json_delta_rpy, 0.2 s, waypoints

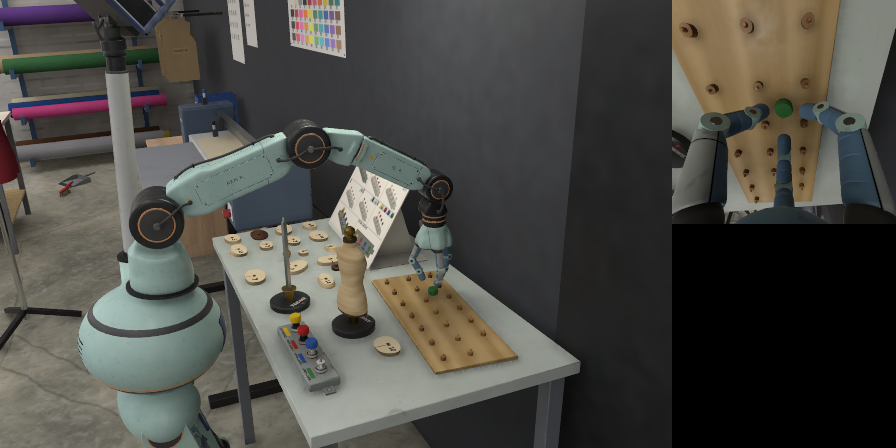R 660 -78 61, 0 0 -100, 76 -65 0, 40, tips 0 -28 147, 25 14 147, -24 14 146. Base. Camera -75 -1384 782, 32 88 -35, 93 -35 -5

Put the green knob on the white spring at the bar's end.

{"arm": {"position": {"x": -0.8, "y": -1.1, "z": -15.0}, "thumb": {"thumb_x": 0.0, "thumb_y": -0.2, "thumb_z": -0.7}, "index": {"index_x": 0.3, "index_y": 0.0, "index_z": 0.2}, "middle": {"middle_x": -0.1, "middle_y": 0.8, "middle_z": 0.2}}, "base": {"forward": 0.1, "left": 0.0, "turn_left": 0.0}}
